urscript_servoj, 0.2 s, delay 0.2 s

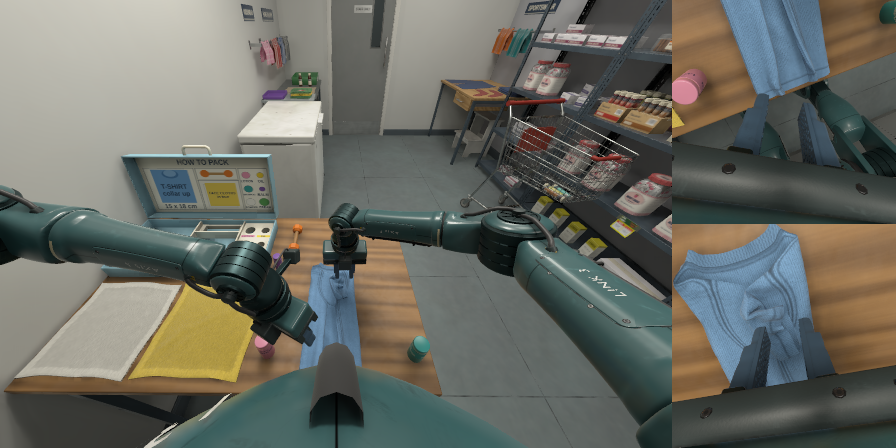R joints 74 10 -99 70 -102 74 63, 500 -23 70, 2 -1 -100, 0 -100 1, 29. L joints 89 40 -107 134 -106 63 67, 289 67 172, 0 -26 -96, -50 -84 23, 30. Torso joints 476. Base. Head 0 42. Camera 113 0 611, 74 0 -67, 0 -100 0
servoj([1.2991, 0.1822, -1.7306, 1.2244, -1.7805, 1.2920, 1.0957]) # right
rq_move(188) # right
servoj([1.5511, 0.6991, -1.8740, 2.3463, -1.8420, 1.0946, 1.1675]) # left
rq_move(186) # left
set_torso([0.476])
set_base([0.000, 0.000, 0.0000])
set_head([0.0017, 0.7321])

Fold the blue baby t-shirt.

servoj([1.2290, 0.1474, -1.7473, 1.1342, -1.7900, 1.2389, 1.0530]) # right
rq_move(199) # right
